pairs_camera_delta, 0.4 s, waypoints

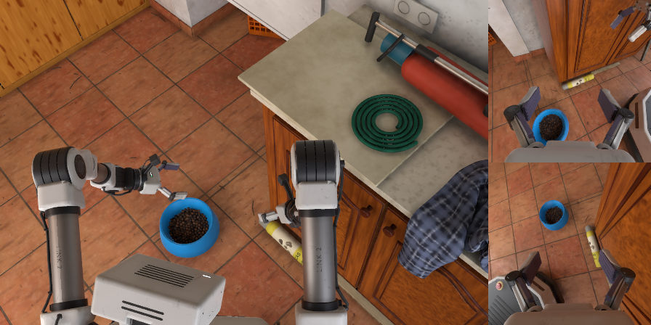R 96 142 1444, -35 7 93, 87 -35 35, 96. L -190 57 1484, 85 5 53, 29 79 -53, 96. Camera 1807, -8 -54 -84

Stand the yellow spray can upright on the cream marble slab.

R: position x=+3 y=+23 z=+35 | L: position x=+3 y=+23 z=+36 rotation rx=+0.0 ry=+0.0 rz=+0.0
